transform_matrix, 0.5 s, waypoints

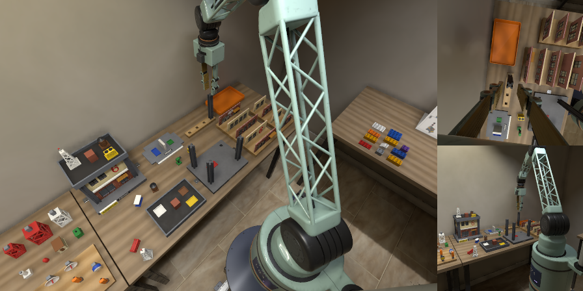R -121 -793 220, 0 0 -100, -20 98 0, 44. Base. Camera 343 -22 930, -33 -49 -80, -83 55 1
matrix: -0.980 -0.197 0.004 -0.121 -0.197 0.980 0.001 -0.793 -0.004 0.000 -1.000 0.220; gripper: 0.044
base: 0.000 0.000 0.000

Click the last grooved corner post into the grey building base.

matrix: -0.981 -0.196 0.003 -0.121 -0.196 0.981 0.000 -0.794 -0.002 -0.001 -1.000 0.171
